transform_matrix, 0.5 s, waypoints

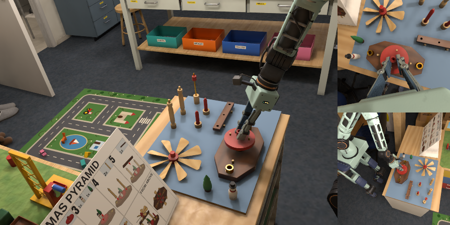R 474 87 104, 32 23 -92, 58 -82 0, 19. Camera 165 797 788, 52 -61 -60, -82 -55 -14
matrix: 0.752 0.579 0.316 0.474 0.532 -0.815 0.229 0.087 0.390 -0.004 -0.921 0.104; gripper: 0.019

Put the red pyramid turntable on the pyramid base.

matrix: 0.713 0.632 0.303 0.473 0.578 -0.775 0.256 0.094 0.397 -0.008 -0.918 0.093; gripper: 0.000
